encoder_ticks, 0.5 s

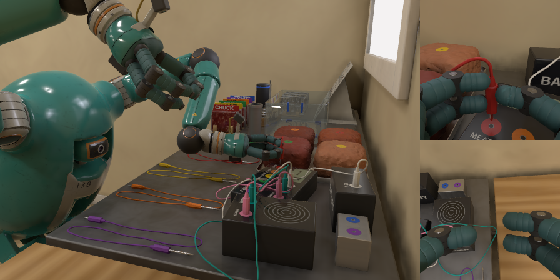R joints 143 97 -81 105 -96 73 -48, 611 -339 276, 76 1 -65, 1 -100 -1, 22, tips 0 -20 130, 12 19 131, -12 19 131. L joints 139 36 -118 104 24 -93 -143, 678 62 96, 97 21 -8, 21 -98 -5, 5, tips 0 13 130, 12 -8 131, -12 -9 131. Torso joints 349. Base. Camera 803 -780 346, -34 90 -26, 94 35 -1
3673,3150,1121,3239,961,2875,1500,22,0,-20,130,12,19,131,-12,19,131,3626,2461,702,3237,2325,993,423,5,0,13,130,12,-8,131,-12,-9,131,349,0,0,2048

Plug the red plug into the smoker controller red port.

3673,3150,1121,3239,961,2875,1500,22,0,-20,130,12,19,131,-12,19,131,3608,2450,696,3229,2313,988,435,0,0,10,128,12,-6,129,-12,-6,129,349,0,0,2048
